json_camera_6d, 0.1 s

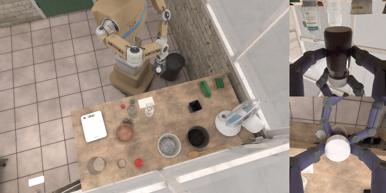R 111 -214 1379, -1 30 95, 95 -31 11, 32, tips 0 -25 145, 0 24 145. L 112 -202 1435, -18 94 -30, 98 18 -4, 34, tips 0 26 146, 0 -24 144. Camera 2291, 1 -30 -95
{"right": {"position": [0.111, -0.214, 1.379], "rotation": [-0.324, -0.903, 0.282, 0.946, -0.306, 0.105], "gripper": 0.032, "thumb": [0.000, -0.025, 0.145], "index": [0.000, 0.024, 0.145]}, "left": {"position": [0.112, -0.202, 1.435], "rotation": [-0.012, 0.302, 0.953, 0.983, 0.180, -0.045], "gripper": 0.034, "thumb": [0.000, 0.026, 0.146], "index": [0.000, -0.024, 0.144]}}

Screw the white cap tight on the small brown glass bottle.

{"right": {"position": [0.110, -0.214, 1.379], "rotation": [-0.313, -0.906, 0.283, 0.950, -0.295, 0.106], "gripper": 0.020, "thumb": [0.000, -0.026, 0.145], "index": [0.000, 0.024, 0.146]}, "left": {"position": [0.113, -0.201, 1.436], "rotation": [-0.013, 0.301, 0.954, 0.986, 0.163, -0.038], "gripper": 0.019, "thumb": [0.000, -0.010, 0.128], "index": [0.000, 0.019, 0.122]}}
